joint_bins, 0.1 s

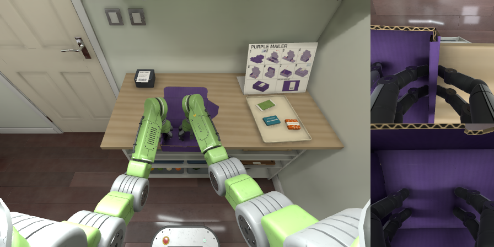R joints -19 26 17 57 138 121 67, 579 -29 18, 2 1 -100, 1 100 1, 70, tips 19 -43 146, 18 43 147, -18 43 146, -18 -44 147. L joints -10 12 23 72 135 125 55, 572 115 37, 14 0 -99, 2 100 0, 5, tips 18 11 143, 18 -10 142, -18 -10 143, -18 10 143. Torso joints 740. Base. Head 0 53. Camera 105 1 759, 60 0 -80, 0 -100 0

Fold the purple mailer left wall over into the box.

128 128 128 128 128 128 128 112 128 128 128 128 128 128 128 128 128 128 128 128 128 128 128 128 128 128 129 0 128 131 129 128 124 130 128 123 130 128 133 130 128 128 128 128 128 128
